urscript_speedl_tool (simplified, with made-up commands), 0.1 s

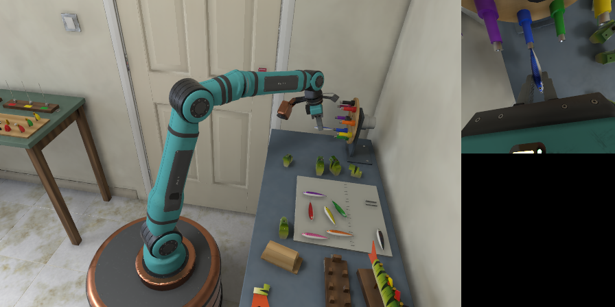R 404 766 1195, 32 94 -8, -20 -2 -98, 18. Base. Camera 875, 0 61 79, 100 0 0

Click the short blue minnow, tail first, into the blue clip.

speedl(in_tool([-0.022, 0.001, -0.009, 0.00, 0.00, 0.00]), a=5)
rq_move(255)
set_base([0.000, 0.000, 0.00])
